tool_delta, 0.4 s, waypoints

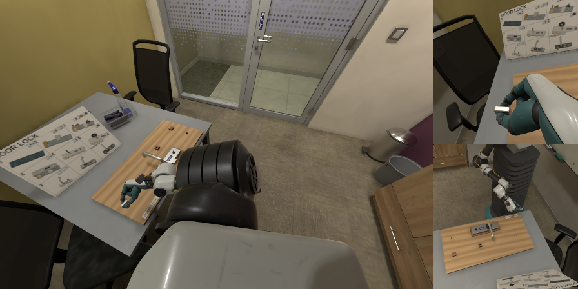R -382 637 205, -45 57 -68, -84 -1 55, 1, tips 16 36 124, 17 57 126, 6 45 63, -10 43 56, -22 41 51. Base. Head -83 51. Camera 796, 0 77 63, 100 0 0

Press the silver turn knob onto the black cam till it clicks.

R498501498500500500499t502515495i502485494m500499500r500499500l501500501 B490463500
